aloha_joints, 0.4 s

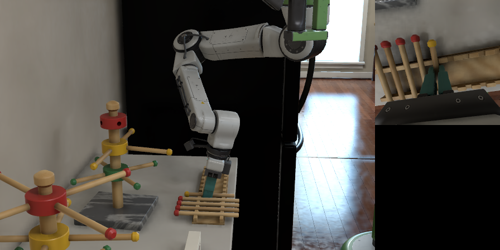R joints 47 87 -130 128 -132 67 115, 618 10 26, 20 -7 -98, -33 -94 0, 11. Torso joints 452. Base. Camera 1017 1441 671, -22 -93 -28, -97 23 -1
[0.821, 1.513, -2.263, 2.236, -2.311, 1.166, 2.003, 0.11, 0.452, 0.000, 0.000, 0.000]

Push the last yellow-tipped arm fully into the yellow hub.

[0.837, 1.582, -2.188, 2.328, -2.231, 1.210, 2.013, 0.00, 0.452, 0.000, 0.000, 0.000]
